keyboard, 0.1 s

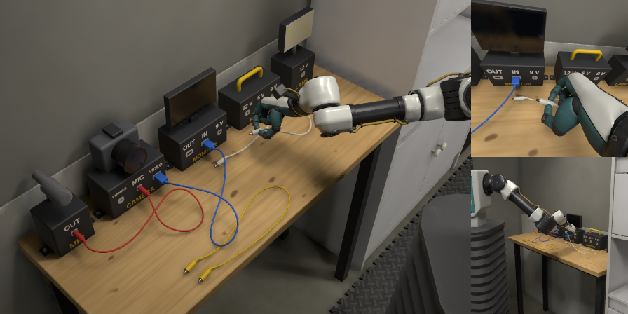R 65 930 1056, -42 88 -21, -42 1 91, 1, tips 18 35 106, 19 56 108, 6 45 62, -10 43 56, -22 42 51. Base. Camera 1018, 1 69 72, 100 -1 0

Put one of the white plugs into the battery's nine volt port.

> d8 f1 w8 e4 x1
